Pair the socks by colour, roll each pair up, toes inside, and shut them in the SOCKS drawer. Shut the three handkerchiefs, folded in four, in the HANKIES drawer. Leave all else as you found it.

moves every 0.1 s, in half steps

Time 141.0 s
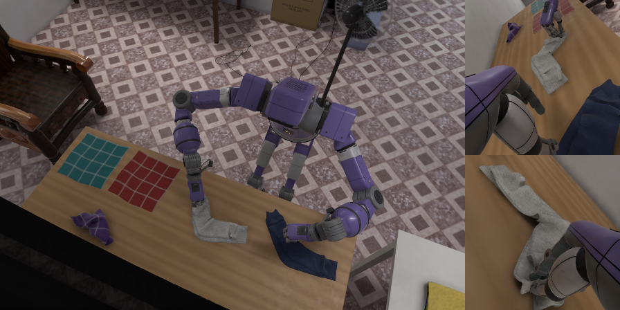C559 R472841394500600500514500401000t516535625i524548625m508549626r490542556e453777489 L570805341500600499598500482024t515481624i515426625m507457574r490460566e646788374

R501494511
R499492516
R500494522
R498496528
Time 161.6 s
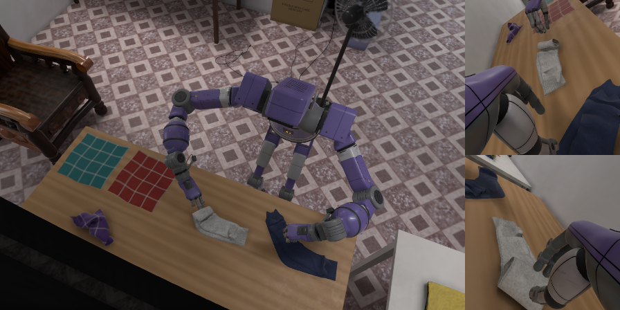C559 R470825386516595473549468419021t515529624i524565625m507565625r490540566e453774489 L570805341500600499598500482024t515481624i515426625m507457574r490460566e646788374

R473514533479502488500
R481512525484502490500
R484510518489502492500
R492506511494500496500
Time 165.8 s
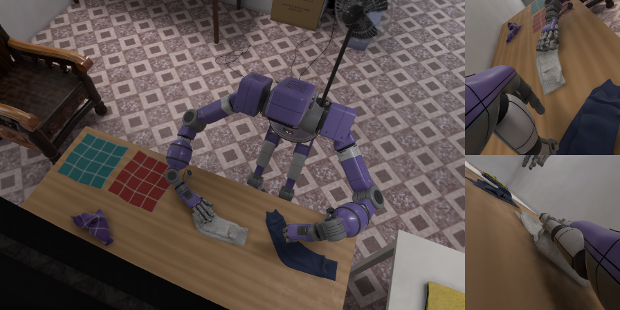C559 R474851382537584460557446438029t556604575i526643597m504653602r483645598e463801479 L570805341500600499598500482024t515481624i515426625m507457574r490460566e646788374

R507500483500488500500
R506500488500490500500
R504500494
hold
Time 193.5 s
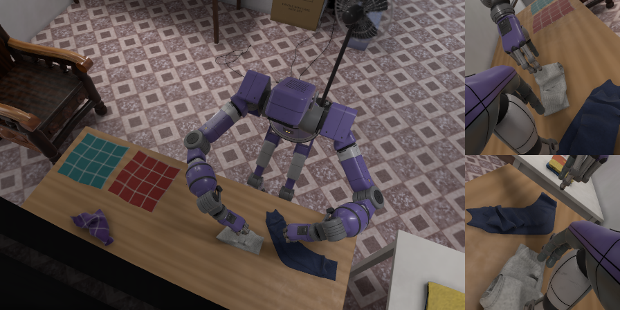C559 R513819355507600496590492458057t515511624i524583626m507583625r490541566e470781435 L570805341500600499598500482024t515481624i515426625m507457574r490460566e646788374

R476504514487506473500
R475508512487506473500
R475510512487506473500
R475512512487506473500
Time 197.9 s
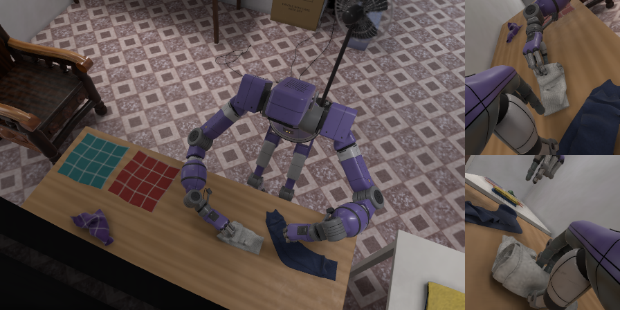C559 R506838356541585466566447447025t515524625i524564626m507565625r490541566e471804455 L570805341500600499598500482024t515481624i515426625m507457574r490460566e646788374

R502504499t500505500i500493499m500495500
Rt500505500i499492499m500495500
R499504498t500506500i499493500m500495500
R501504497t500506500i499494500m500495500
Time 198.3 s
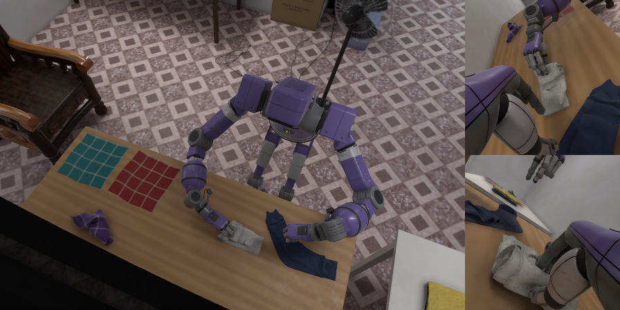C559 R506838355541585466566447447015t515528625i524557626m507559626r490541566e471804455 L570805341500600499598500482024t515481624i515426625m507457574r490460566e646788374

Rt500507500i500492499m500494500
Rt500508499i500491498m500494499
Rt500505499i499491498m500493499
R500504500i499497499m500493499
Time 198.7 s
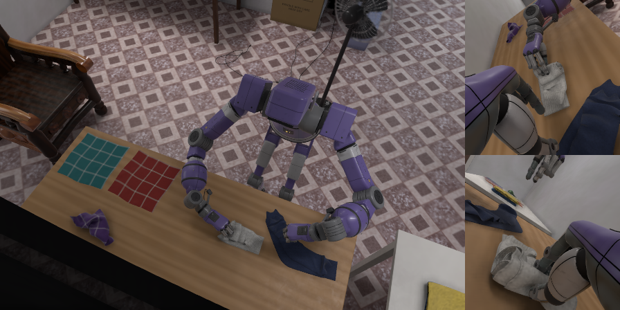C559 R506838355541585466566447447009t515529626i525552626m507554626r490541566e472804454 L570805341500600499598500482024t515481624i515426625m507457574r490460566e646788374

Rm499493499e497496499
Rt500510498i499496499m499497498
R500502500t501514497i498494498m499496497r500500499
Rt501519495i498492497m499494496r500500497
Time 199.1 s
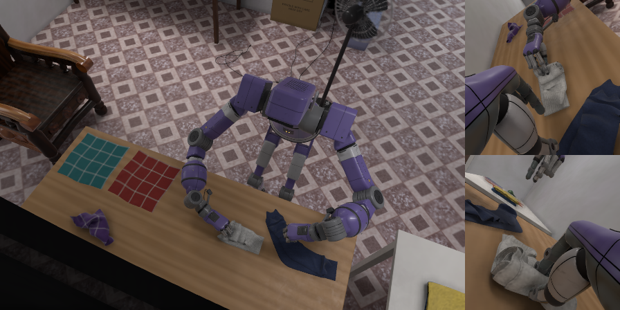C559 R506839355541585466566447447008t515529626i525551626m506553626r490541566e471803454 L570805341500600499598500482024t515481624i515426625m507457574r490460566e646788374

Rt501519495i497491497
Rr500500497
Rr500500497
hold
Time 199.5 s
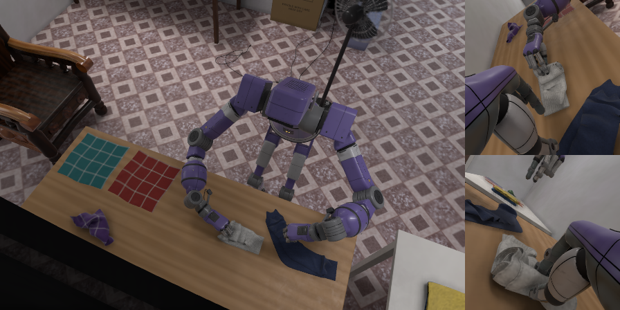C559 R506839355541585466566447446007t515530626i524550626m506552626r490541561e471803454 L570805341500600499598500482024t515481624i515426625m507457574r490460566e646788374

Rr500500497
hold
Rr500501497
hold
Rr500501498
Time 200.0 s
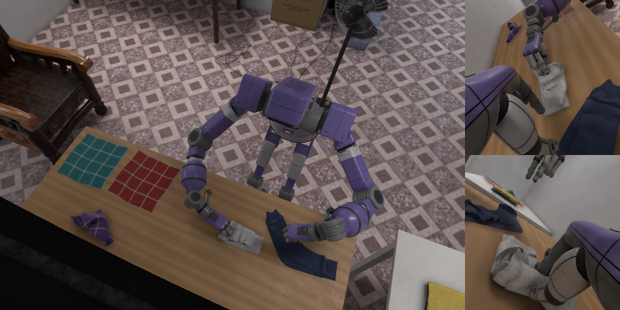C559 R506839355541585466566447446007t515530626i524550626m506552626r490542557e471803454 L570805341500600499598500482024t515481624i515426625m507457574r490460566e646788374

R498500501503498501500r500501499
R495496504505498506500r500501499
R492492506508496512500
R488486508511494515500
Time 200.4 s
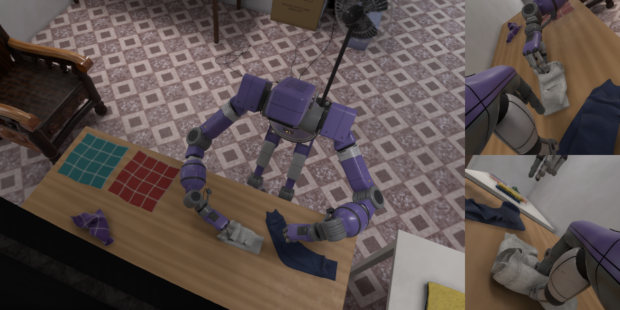C559 R505838356538588470569452446007t515530626i524550626m506552626r490543556e470801454 L570805341500600499598500482024t515481624i515426625m507457574r490460566e646788374

R488482508513494518500m500493497
R493482508517492521500
R497484504517492523500
R500484500516490524500
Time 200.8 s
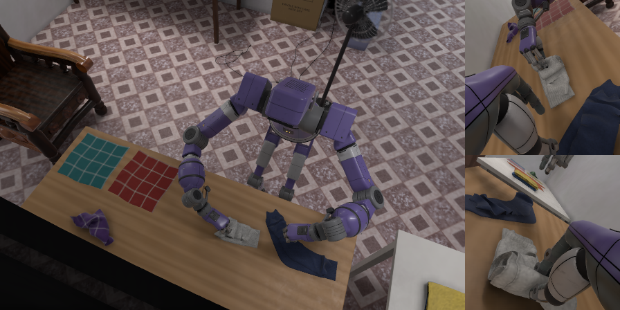C559 R503835358525595483578469445006t514529626i524550625m507552626r490543556e467793450 L570805341500600499598500482024t515481624i515426625m507457574r490460566e646788374

R505486497514490524500
R507486497514490524500
R508488498514490524500
R509488496514492524500e507464463
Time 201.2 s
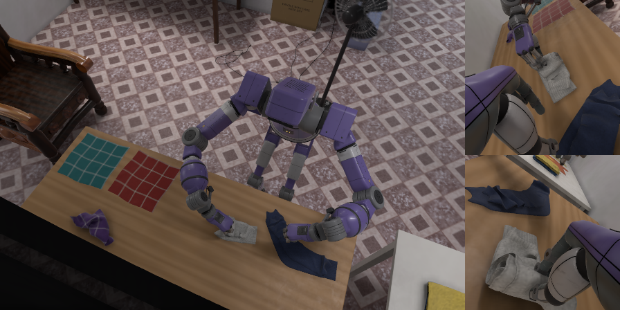C559 R503832358508599494585490449006t514529626i524549625m507552626r490543556e467787443 L570805341500600499598500482024t515481624i515426625m507457574r490460566e646788374

R509490496515492526500t502519494e510464460
R509492496515490526500e516468459
R509494496516490524500
R511496495513492523500
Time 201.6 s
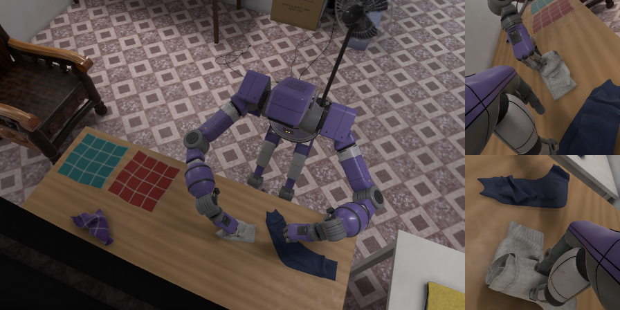C559 R505830357489599505589512455006t515529626i524549625m507552626r490543556e471780434 L570805341500600499598500482024t515481624i515426625m507457574r490460566e646787374

R512500497512492525500m499493497
R514500496510490526500
R515500495510490526500
R515504495510492526500
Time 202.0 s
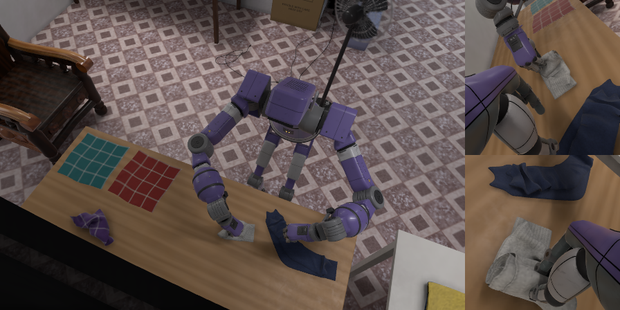C559 R507830357470595512587532463006t515529626i524549625m507551626r490543556e476776427 L570805341500600499598500482024t515481624i515426625m507457574r490460566e646788374

R517504494511492528500
R520506495510490526500i498493497
R522506494510490526500
R523508493508490527500
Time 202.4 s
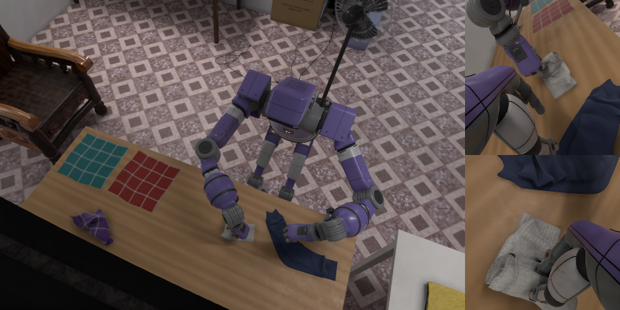C559 R510831356451586517581552472006t514528626i524548625m507551626r490543556e485773419 L570805341500600499598500482024t515481624i515426625m507457574r490460566e646788374

R525510492508490527500
R525512492510490526500
R527512492508492525500
R531512492505492524500
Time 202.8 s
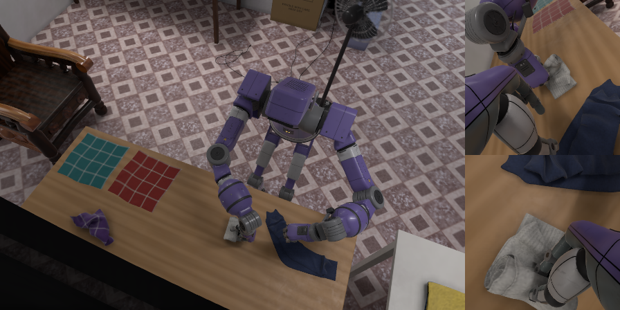C559 R515833354434573518571568481006t514528626i523547625m507550626r490543556e496772412 L570805341500600499598500482024t515481624i515426625m507457574r490460566e646788374

R528512493505492520500
R523512493504494514500
R514508496502496508500
hold
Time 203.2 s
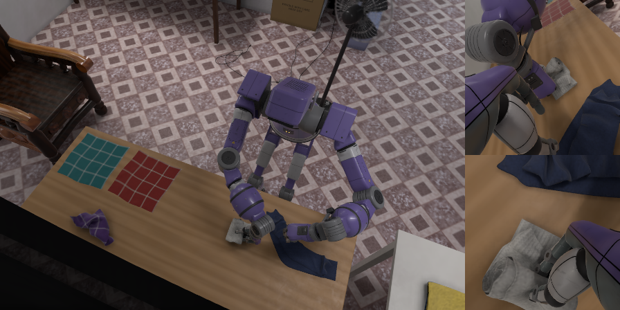C559 R519835353426565517563576486006t514528626i523547625m507550626r490543556e505773408 L570805341500600499598500482024t515481624i515426625m507457574r490460566e646788374

hold
hold
hold
hold
R506502499500498500500
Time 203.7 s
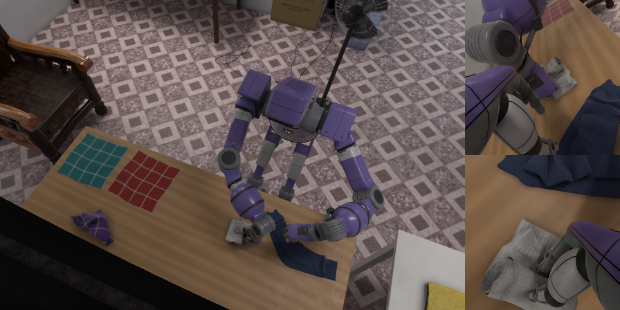C559 R519835353425565516563576486006t514528626i523547625m507550626r490543556e505773408 L570805341500600499598500482024t515481624i515426625m507457574r490460566e646788374

R511502499500496500500
R512502501501496502500
R512502501501496502500
R511504499500494500500
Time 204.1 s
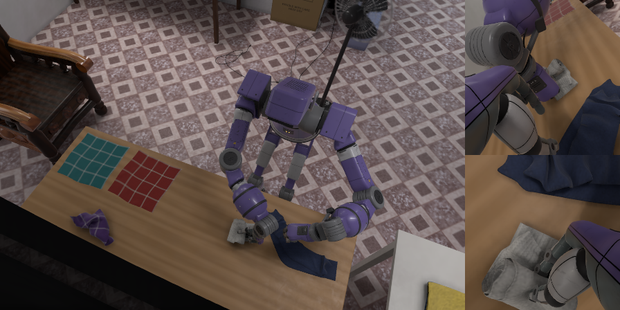C559 R522836353424564514563577489006t514528626i523547625m507550626r490543556e507773408 L570805341500600499598500482024t515481624i515426625m507457574r490460566e646788374

R511504499e504496498
Re503492496
R503500501500498500500
hold
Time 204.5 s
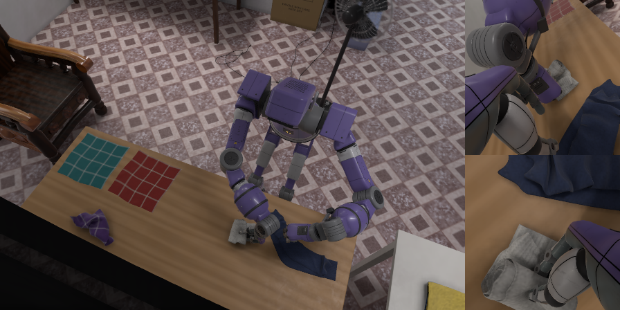C559 R523836353424564512563577490006t514528626i523547625m507550626r490543556e507772407 L570805341500600499598500482024t515481624i515426625m507457574r490460566e646788374

hold
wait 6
R502498499
R502496499t502517496i499498500m499498498r500500501
R504496498t501507498i501510502m500508500r500499505
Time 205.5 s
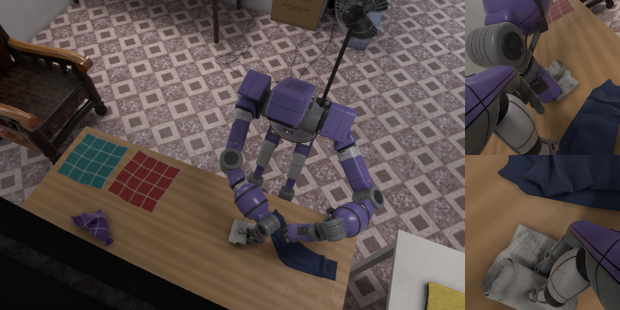C559 R523836353424564512563577490006t514528626i524548625m507551625r490543556e507772407 L570805341500600499598500482024t515481624i515426625m507457574r490460566e646788374

R504496500t501498499i501517502m500517500r500500507
R504496500t500494499i500516500m500517500r500498508
R502496499t500492500i499518499m499513500
R504496498t500496500i499508499m500505500
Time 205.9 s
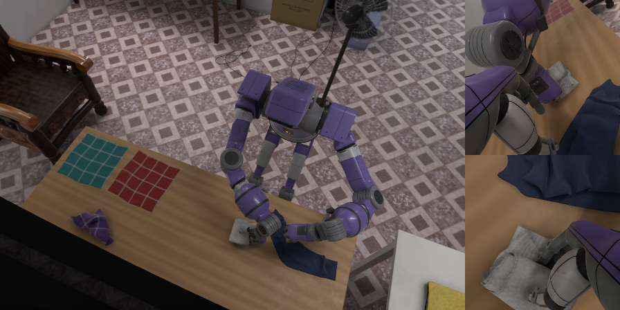C559 R524835353424564512563577490029t515525625i524568626m506569625r490541565e508772407 L570805341500600499598500482024t515481624i515426625m507457574r490460566e646788374

Ri500502499
R502498499m500499500
hold
hold
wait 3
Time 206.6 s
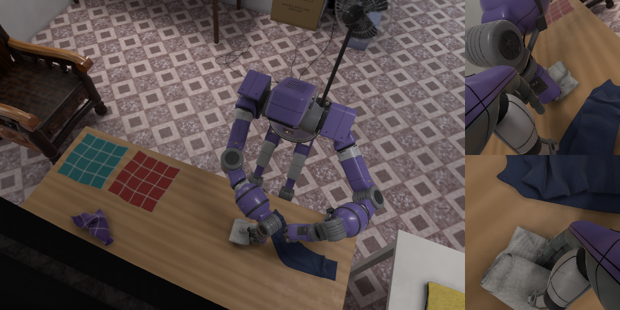C559 R524834352424564512563577490032t515523625i524570625m506570625r490540566e508772407 L570805341500600499598500482024t515481624i515426625m507457574r490460566e646788374

R515494499t500495500i500505500m500506500
R528486498499500498500t500489500i500511500m500511500
R527476496498502492500t500487500i500513500m500513500
R521470497498502486500
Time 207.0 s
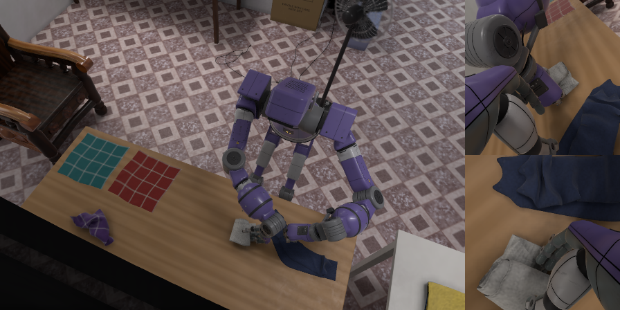C559 R529831352426566512565575489051t515514625i524580625m506580626r490540566e510770406 L570805341500600499598500482024t515481624i515426625m507457574r490460566e646788374

R512464497497502479500
R504462498497502475500
R498470501496502473500
R496478502495502471500
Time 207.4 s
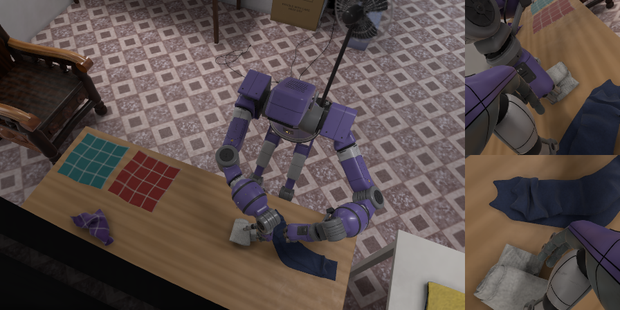C559 R531824352439579511578562486060t515509625i524584625m506584626r490540566e503768408 L570805341500600499598500482024t515481624i515426625m507457574r490460566e646788374

R492484502495500471500
R487486502495500471500
R483486501495500471500
R481488502496500473500
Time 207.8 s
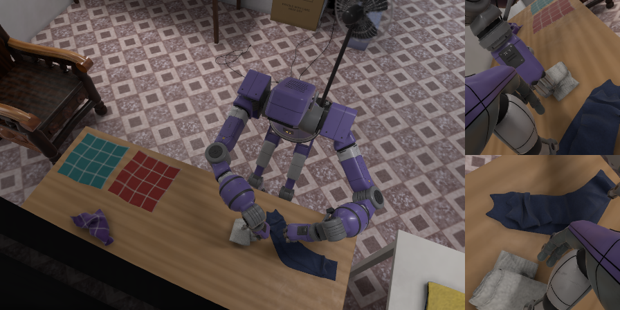C559 R529821352458591508589543484060t515509625i524584625m506584626r490540566e493770413 L570805341500600499598500482024t515481624i515426625m507457574r490460566e646788374

R480490505494500474500
R478492504493502472500
R476494505495502471500
R474494506496500473500e468512526
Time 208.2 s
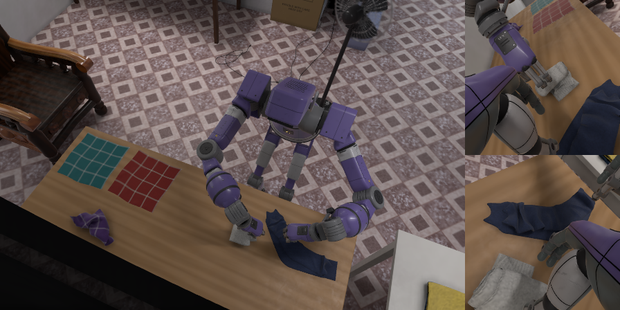C559 R525819353478598504596522482060t515509625i524584625m506584626r490540566e485774419 L570805341500600499598500482024t515481624i515426625m507457574r490460566e646788374

R474494506496500473500e470512525
R473494504495500471500
R474498506495500471500
R474498506495500471500
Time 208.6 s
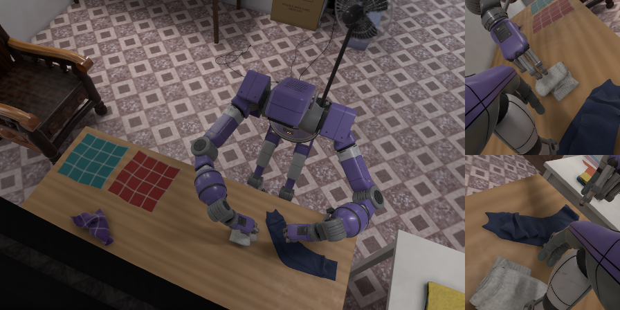C559 R520818354500600500598500482060t515509625i524584625m506584626r490540566e479778425 L570805341500600499598500482024t515481624i515426625m507457574r490460566e646788374

R476502505496498473500
R478504504496498473500
R476504505495498471500
R474506506496496473500
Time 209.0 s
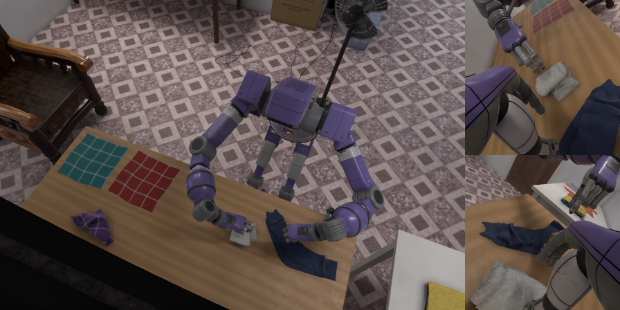C559 R516819355521598496596479484060t515509625i524584625m506584626r490540566e477783429 L570805341500600499598500482024t515481624i515426625m507457574r490460566e646788374

R474510506496496473500
R474510506496496473500
R477512507497496475500
R478510506498498477500
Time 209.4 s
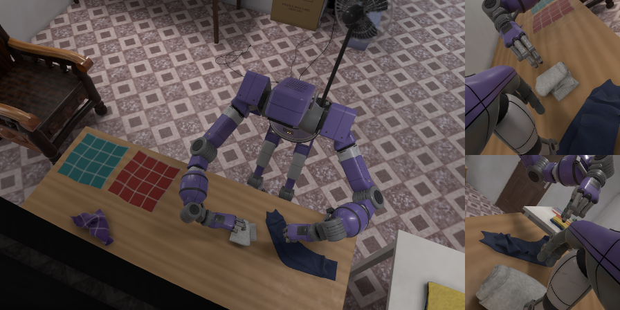C559 R511820356541591494590459488060t515509625i524584625m506584626r490540566e478787430 L570805341500600499598500482024t515481624i515426625m507457574r490460566e646788374

R482510504499498483500
R488506503499498489500
R494504501499500494500
R497502499499500498500
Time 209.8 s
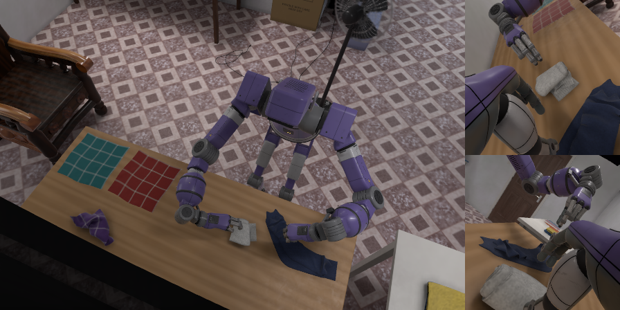C559 R508822356550586494586450489060t515509625i524584625m506584626r490540566e480788429 L570805341500600499598500482024t515481624i515426625m507457574r490460566e646788374

R500500500
hold
Rt500498500i500502500m500502500
R505504502
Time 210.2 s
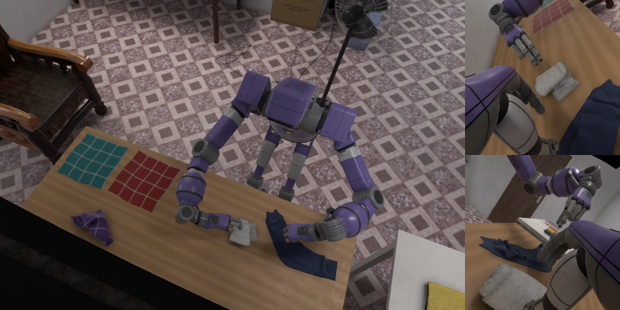C559 R509822357550586494586450489062t515509625i524585625m506585625r490540566e480788429 L570805341500600499598500482024t515481624i515426625m507457574r490460566e646788374

R512510506
R518518509499500498500
R520526510500500496500
R520532508500500496500
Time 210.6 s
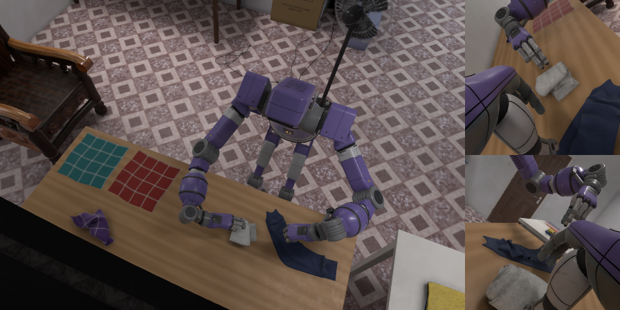C559 R512826358551586494585448489063t515508625i524586625m506586625r490540566e480792431 L570805341500600499598500482024t515481624i515426625m507457574r490460566e646788374

R518534505
R514536502499500498500e507510501
R511534499
R506526499
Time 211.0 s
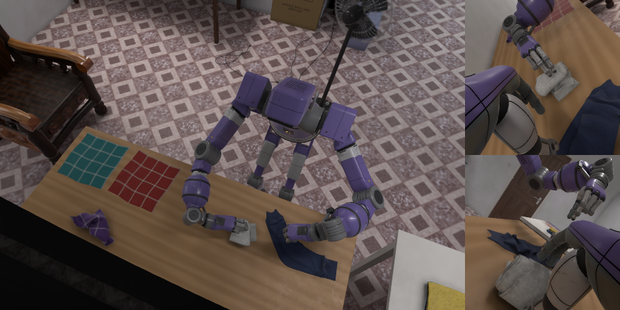C559 R515834359552585493584447489063t515508625i524586625m506586625r490540566e481795431 L570805341500600499598500482024t515481624i515426625m507457574r490460566e646788374

R504520500
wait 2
R500500500
hold
Rt500502500i500497500m500497500
